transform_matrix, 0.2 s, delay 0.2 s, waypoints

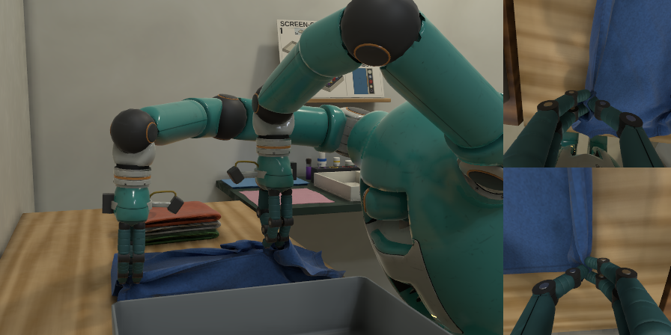R 634 19 53, 6 0 -100, 6 100 1, 0, tips 0 -6 144, 12 4 147, -12 2 147. L 390 33 96, 1 0 -100, 8 -100 0, 0, tips 0 8 146, 12 -3 146, -12 -3 148. Base. Camera 712 921 357, -30 -94 -14, -95 30 0
right matrix: -0.997 0.060 0.057 0.634 0.060 0.998 0.003 0.019 -0.057 0.007 -0.998 0.053; gripper: 0.000; thumb: 0.000 -0.006 0.144; index: 0.012 0.004 0.147; middle: -0.012 0.002 0.147
left matrix: 0.997 0.075 0.008 0.390 0.075 -0.997 0.001 0.033 0.008 0.000 -1.000 0.096; gripper: 0.000; thumb: 0.000 0.008 0.146; index: 0.012 -0.003 0.146; middle: -0.012 -0.003 0.148
base: 0.000 0.000 0.000

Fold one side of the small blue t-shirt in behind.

right matrix: -0.997 0.061 0.054 0.634 0.062 0.998 0.003 0.010 -0.054 0.007 -0.999 0.052; thumb: 0.000 0.024 0.124; index: 0.012 -0.020 0.132; middle: -0.012 -0.025 0.130
left matrix: 0.934 0.358 0.005 0.387 0.358 -0.934 -0.003 0.016 0.004 0.004 -1.000 0.094; thumb: 0.000 -0.024 0.124; index: 0.012 0.020 0.132; middle: -0.012 0.025 0.130
